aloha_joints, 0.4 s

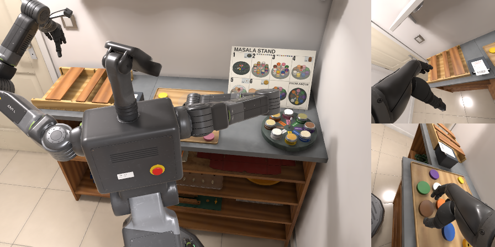R joints 59 69 -85 133 42 -51 42, 344 -193 44, -2 -2 -100, 83 55 -3, 62, tips 16 8 124, 23 85 125, 6 85 125, -10 40 66, -21 39 59. L joints 112 45 -65 90 79 -102 41, 494 243 465, 0 0 -100, -100 2 0, 96, tips 15 12 123, 21 -106 124, 4 -106 125, -13 -107 122, -28 -104 102. Torso joints 342. Base. Camera -759 -54 1053, 74 -12 -66, -20 -98 -5
[1.947, 0.784, -1.138, 1.574, 1.375, -1.785, 0.710, 1.00, 0.015, 0.012, 0.123, 0.021, -0.106, 0.124, 0.004, -0.106, 0.125, -0.013, -0.107, 0.122, -0.028, -0.104, 0.102, 1.032, 1.207, -1.480, 2.319, 0.733, -0.893, 0.727, 0.65, 0.016, 0.008, 0.124, 0.023, 0.085, 0.125, 0.006, 0.085, 0.125, -0.010, 0.040, 0.066, -0.021, 0.039, 0.059, 0.342, 0.000, 0.000, 0.000]

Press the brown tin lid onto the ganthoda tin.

[1.947, 0.783, -1.139, 1.574, 1.375, -1.785, 0.710, 1.00, 0.015, 0.012, 0.123, 0.021, -0.106, 0.124, 0.004, -0.106, 0.125, -0.013, -0.107, 0.122, -0.028, -0.104, 0.102, 0.986, 1.192, -1.494, 2.290, 0.672, -0.863, 0.744, 0.65, 0.016, 0.008, 0.124, 0.023, 0.085, 0.125, 0.006, 0.085, 0.125, -0.010, 0.040, 0.065, -0.022, 0.039, 0.060, 0.342, 0.000, 0.000, 0.000]
